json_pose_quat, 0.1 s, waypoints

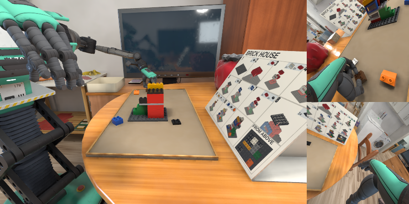R 498 -117 239, 0 0 -100, 100 -1 0, 96, tips 15 -12 123, 21 106 124, 4 107 126, -13 107 122, -28 104 102. L 349 564 26, 1 0 -100, -96 27 -1, 8, tips 18 -30 106, 18 -62 108, 7 -44 70, -10 -40 62, -21 -39 56. Base. Camera 778 -288 287, -40 85 -34, 91 42 -3
{"right": {"position": [0.498, -0.117, 0.239], "rotation": [0.002, -0.709, -0.705, 0.000], "gripper": 0.096, "thumb": [0.015, -0.012, 0.123], "index": [0.021, 0.106, 0.124], "middle": [0.004, 0.107, 0.126], "ring": [-0.013, 0.107, 0.122], "little": [-0.028, 0.104, 0.102]}, "left": {"position": [0.349, 0.564, 0.026], "rotation": [0.006, -0.604, 0.797, -0.005], "gripper": 0.008, "thumb": [0.018, -0.030, 0.106], "index": [0.018, -0.062, 0.108], "middle": [0.007, -0.044, 0.070], "ring": [-0.010, -0.040, 0.062], "little": [-0.021, -0.039, 0.056]}, "base": [0.000, 0.000, 0.000]}

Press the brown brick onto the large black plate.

{"right": {"rotation": [0.002, -0.709, -0.705, 0.001]}, "left": {"position": [0.349, 0.564, 0.093], "rotation": [0.002, -0.601, 0.799, -0.005], "gripper": 0.006, "thumb": [0.018, -0.030, 0.105], "index": [0.018, -0.059, 0.107], "middle": [0.007, -0.044, 0.067], "ring": [-0.010, -0.041, 0.060], "little": [-0.021, -0.040, 0.054]}, "base": [0.000, 0.001, 0.000]}
